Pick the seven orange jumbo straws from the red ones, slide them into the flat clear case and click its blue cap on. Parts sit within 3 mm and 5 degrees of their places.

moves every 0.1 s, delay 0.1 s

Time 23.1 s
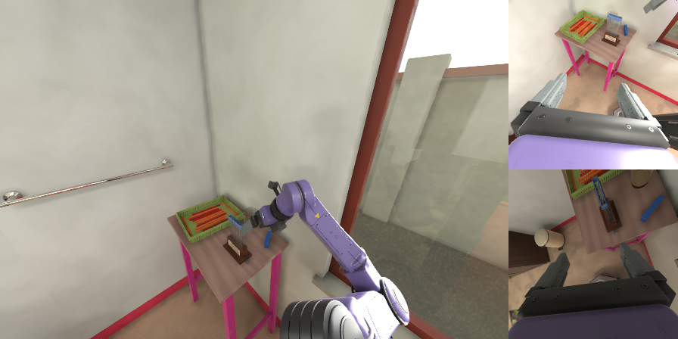C523 R501602361452581533581527551094e580618315 L409576274519560577591519463094e414538149 E439523

hold
B502500499
B509500497
B518500494
B527500491
B536500488
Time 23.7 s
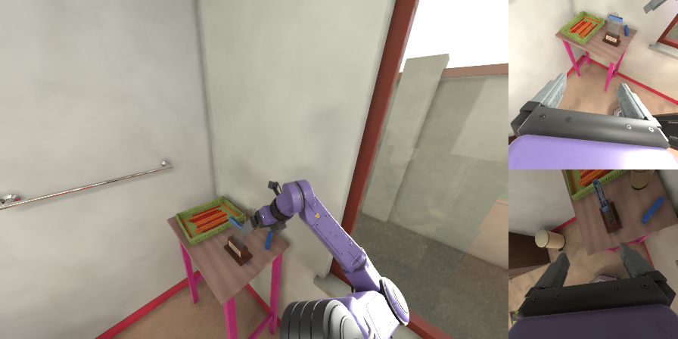C523 R501602361452581534581527552094e579618315 L409575274519560578591519463094e413538150 E439523

B544499486
B552499483
B558499482
B563499482
B567499479
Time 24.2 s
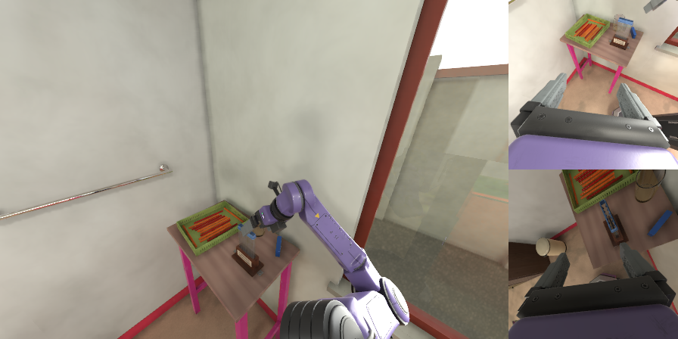C523 R501602361452581533581527552094e579618315 L409576274519560578591519463094e414538149 E439523

B570499478
B573498477
B574498476
B573498477
B571499479
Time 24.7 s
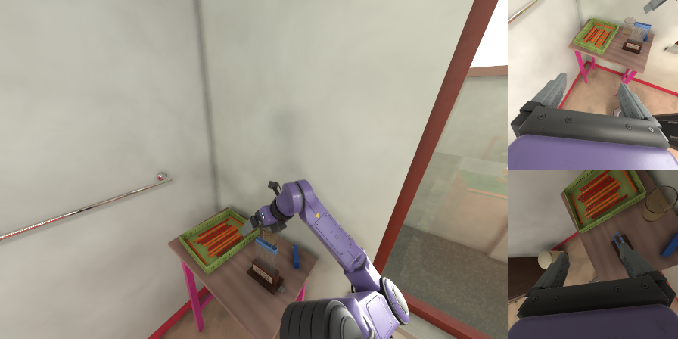C523 R501602361452581533581527552094e582618313 L409576274519560577591519463094e418538146 E439523

B568499480
B565499480
B560499480
R502500500 B554499482
R501500500 B547499485
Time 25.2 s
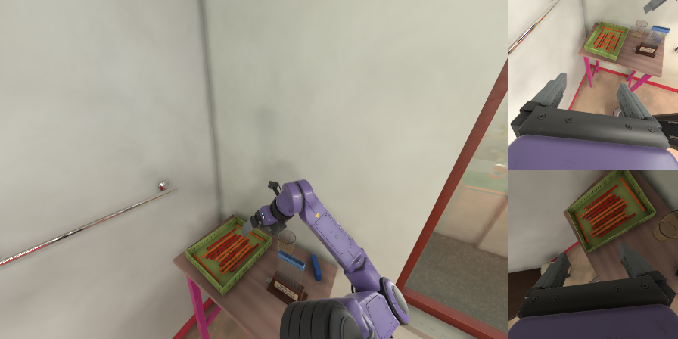C523 R502603361452581533581527551094e580618314 L409576274519560577591519463094e415538149 E439523

B539499488
B531499491
B522500494
B513500498
B504500498
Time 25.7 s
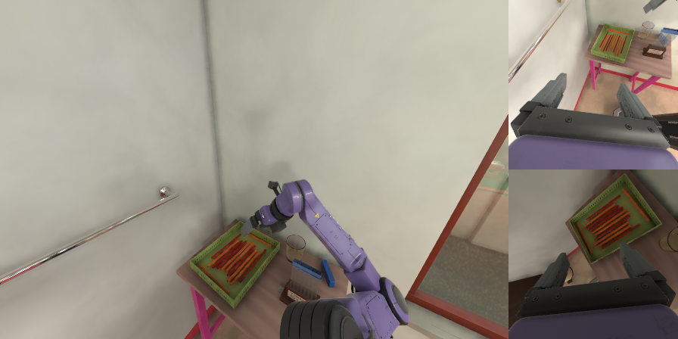C523 R501603361452581533581527551094e580618314 L409576274519560577591519463094e415538149 E439523

B500500495
B499500488
B500500481
B500500474
R500500501 B500500469
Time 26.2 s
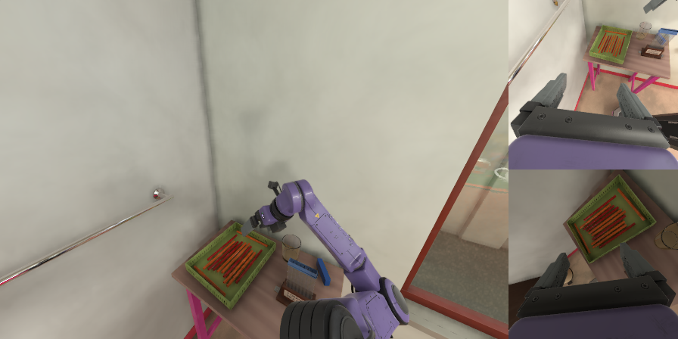C523 R501602361452581533581527551094e580618315 L409576274519560578591519463094e414538149 E439523

B500500463
L502499500 B500500457
B500500451
R501500500 B500500446
B500500441
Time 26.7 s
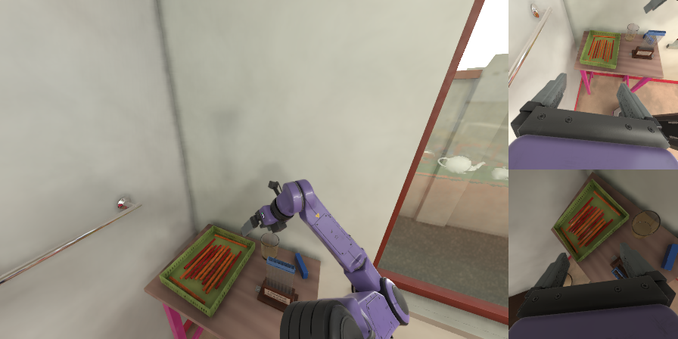C523 R501602361452581533581527551094e578618316 L409576274519560577591519463094e415538147 E439523

B500500436
R501500500 B500500431
L501500500 B500500427
B500500423
B500500420
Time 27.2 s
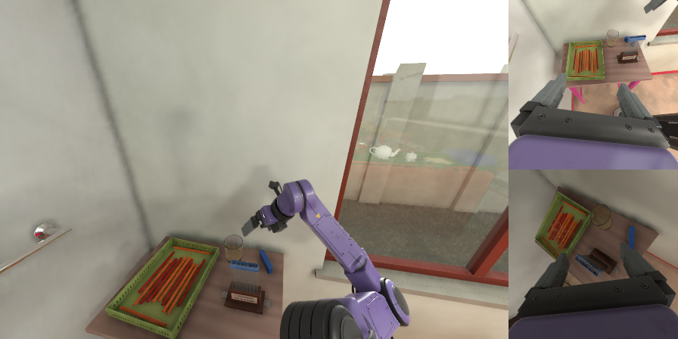C523 R502602361452581533581527551094e577618316 L409576274519560577591519463094e416538147 E439523

B500500417
B500500415
B500500413
B500500412
B500500411
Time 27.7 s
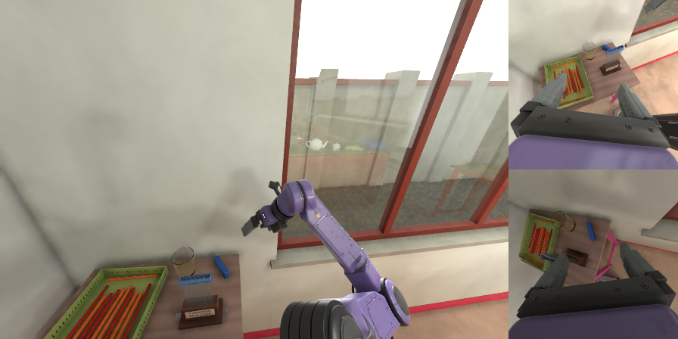C523 R502602361452581533581527551094e580618314 L409576274519560577591519463094e414538149 E439523

B500500410
L500500500 B500500410
B500500411
B500500412
B500500414
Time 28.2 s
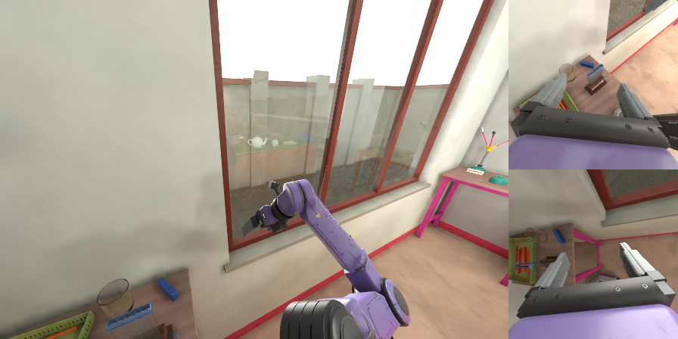C523 R502602361452581533581527551094e580618314 L409576274519560577591519463094e414538149 E439523

B500500416
B500500419
B500500422
B500500426
B500500430
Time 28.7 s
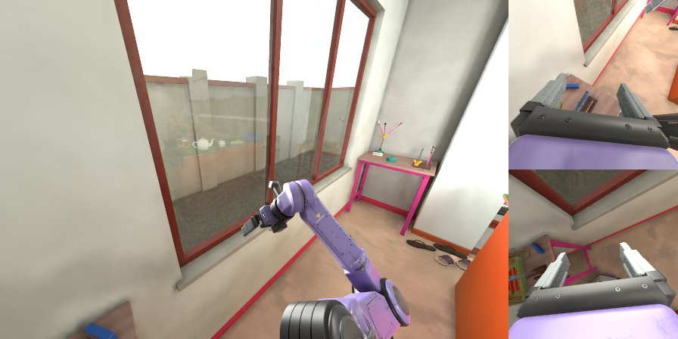C523 R502602361452581533581527551094e580618314 L409576274519560577591519463094e414538149 E439523

B500500434
B500500438
B500500443
B500500449
B500500455
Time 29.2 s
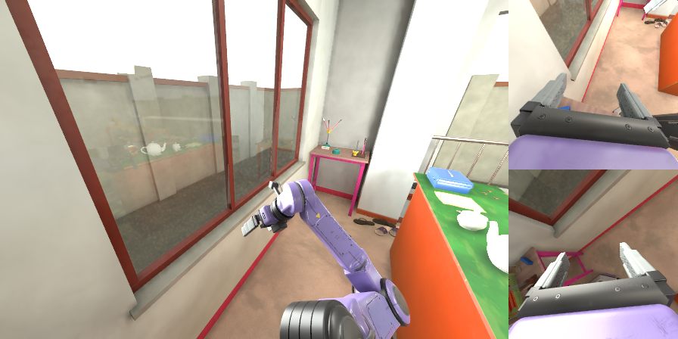C523 R502602361452581533581527551094e580618314 L409576274519560577591519463094e414538149 E439523

R499500499 L499499499 B500500461
B500500467
B500500473
R499500500 L500500499 B500500480
B500500486
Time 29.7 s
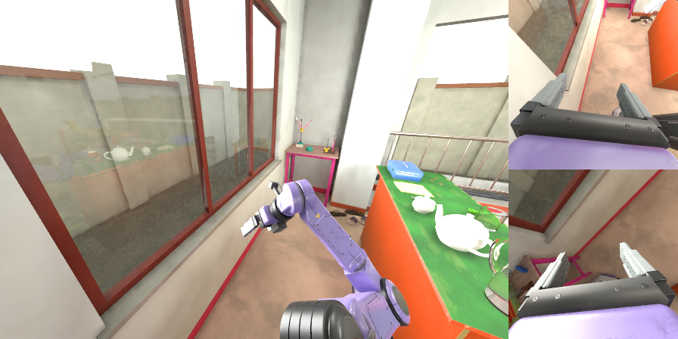C523 R502602361452581533581527552094e580618314 L409576274519560577591519463094e414538149 E439523

R499500500 B500500493
L499500499
hold
hold
hold
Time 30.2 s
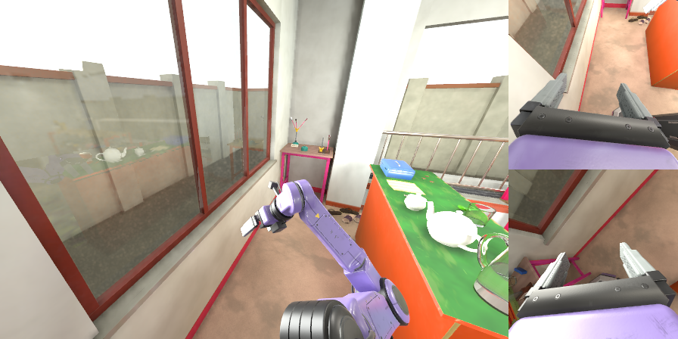C523 R501602361452581533581527552094e580618315 L409576274519560577591519463094e414538149 E439523

hold
E502501
E515504
E538510
E569518
E600527
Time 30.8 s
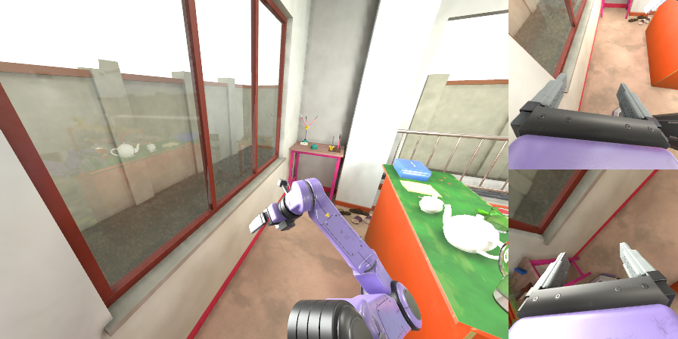C525 R518602360456581539587527541094e590617304 L415575285528560575586519452094e405537160 E446525

E627535
E649541
E663544
E670546
E668545
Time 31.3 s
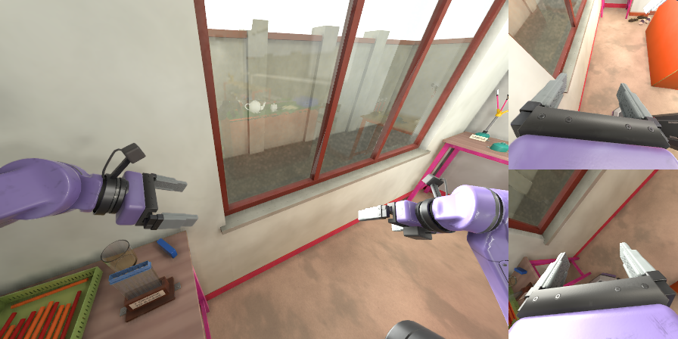C537 R605597312495581558592527470094e619612222 L479570328572560535530519406094e386532244 E489537

E658543
E640538
E615531
E585523
E552514
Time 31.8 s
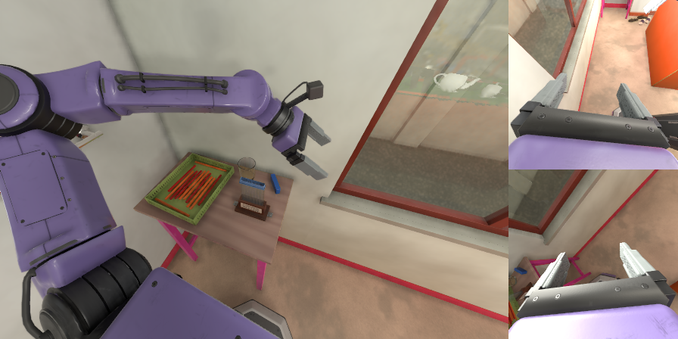C548 R635593225534581548550527418094e587608147 L549566319577560480462519410094e424528316 E530548

hold
hold
hold
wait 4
L500500500499500499500
L499501502496499496500e496502500
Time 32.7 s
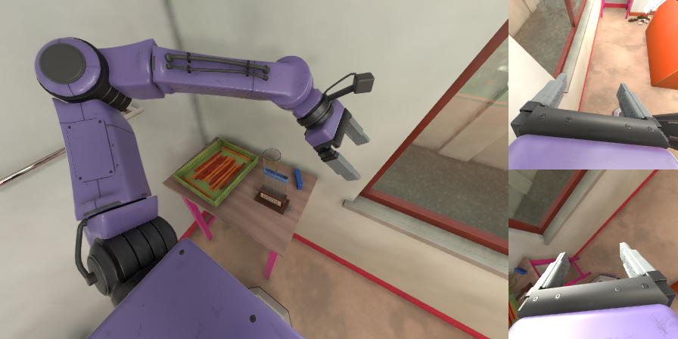C549 R634592213538581544542527414094e579607140 L557565314575560473454519414094e432527322 E535549

L499503505493497492500e491503499
L498505511489493488500e486505498
L496509521487487485500e481508498
L492514534486480485500e477511498
L485524546487473487500e475513498
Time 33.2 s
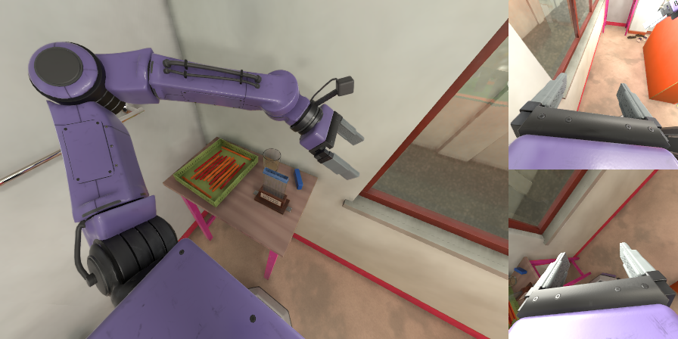C549 R634592213538581544542527414094e579607140 L556567319585545474465513407094e426530322 E535549

L477536553488468492500e474514498
L470548553489466498500e476514497
L464555547490468505500
L464556535492473510500
L469547523494480510500
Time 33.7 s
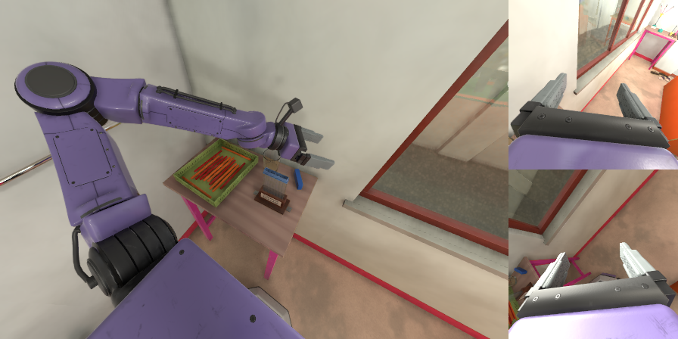C549 R634592213538581544542527414094e579607140 L546584339593537508510498400094e416536321 E535549

L479531512496488508500e493505499
L489516505e496502499
hold
hold
hold
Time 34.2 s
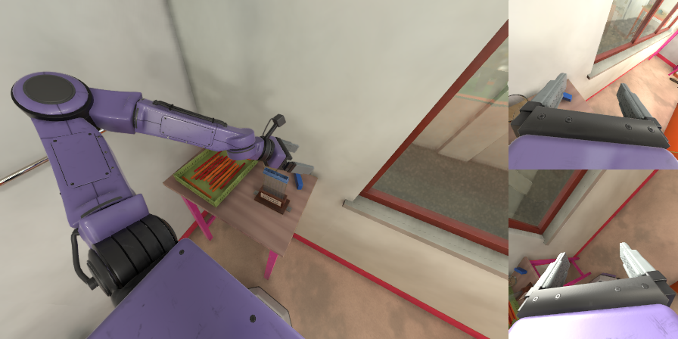C549 R634592213538581544542527414094e579607140 L539595344587545519524494403094e414538321 E535549

hold
hold
L500499501
L499498505501498500500
L498497513503495499500e494512504
L495495522504491499500e489522506
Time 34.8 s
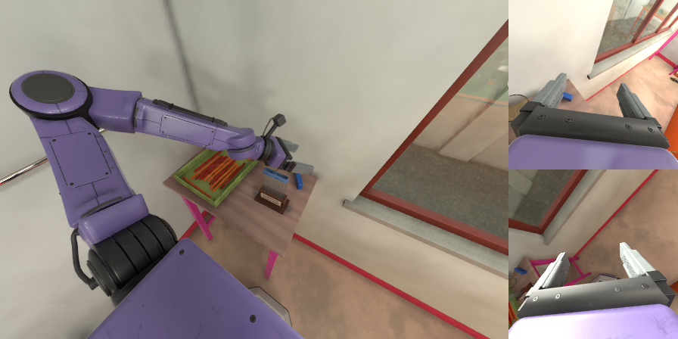C549 R634592213538581544542527414094e579607140 L538594345587545520525495403094e414538321 E535549

L490495533505487499500e485532508
L480497543506483501500e482541506
L468501551505479505500e478548503
L453508556503476509500e473553497
L437518556499474513500e472557491
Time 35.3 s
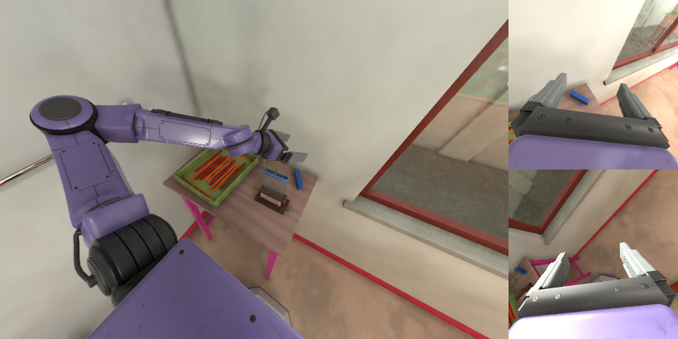C549 R634592213538581544542527414094e579607140 L531593361579545542546503411094e406555323 E535549

L420528552495473517500e470558483
L405538543489474520500e470558476
L395546528484476522500e471554467
L391550511479480522500e475548462
L392551494475483521500e477541458
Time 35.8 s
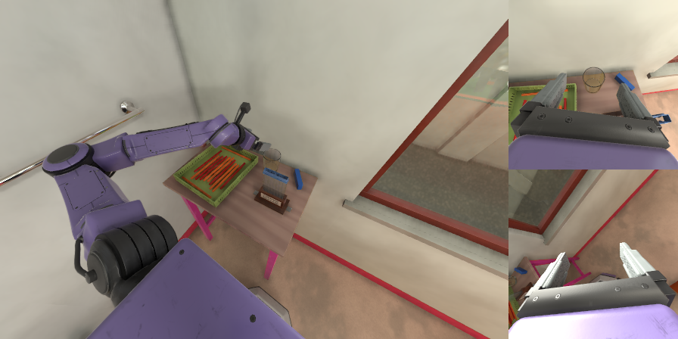C549 R634592213538581544542527414094e579607140 L495607380545567558573510432094e393580311 E535549

L399546481473487518500e480533457
L411539471473490514500
L426531467476493510500
L442523469480495507500
L459516475485497504500
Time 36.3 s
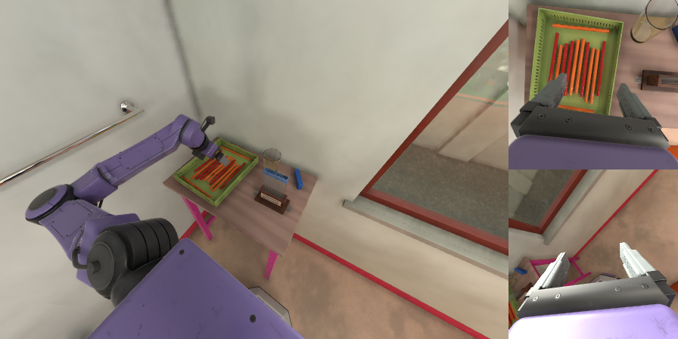C549 R634592213538581544542527414094e579607140 L456625371520592534581504442094e386591294 E535549

L476509484490498503500
hold
hold
L500500500
hold
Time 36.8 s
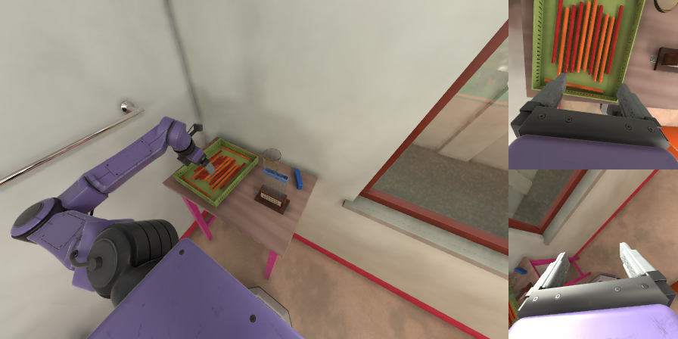C549 R634592213538581544542527414094e579607140 L448628366516596524583500444094e385591290 E535549

hold
L504505501500500500487
L508512502500500500460
L517524503500500500464
L524535505500500500465
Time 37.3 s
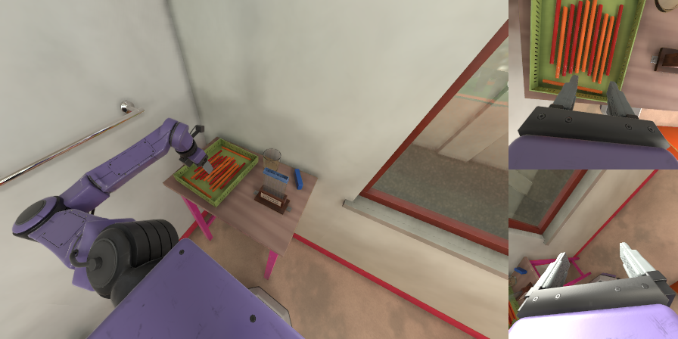C549 R634592213538581544542527414094e579607140 L450631366516596524583500444045e385591292 E535549

L526544505
L523546505e507501517
L516539503e505502511
L508528501e504504506
L503515500e501501502
